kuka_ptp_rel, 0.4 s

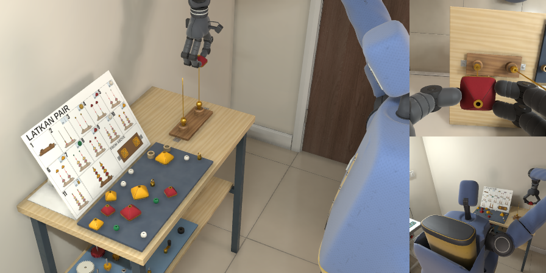R joints 139 36 -135 95 -75 36 49, 788 -335 998, 0 0 -100, 0 100 0, 42, tips 0 -33 159, 15 31 160, -15 31 160. Torso joints 465. Base. Camera -3 1176 1945, 36 -71 -60, -89 -46 1

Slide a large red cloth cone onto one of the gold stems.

PTP_REL {A1 -2.57, A2 1.24, A3 0.27, A4 1.78, A5 2.10, A6 -3.01, A7 1.91}
GRIP(26.9)
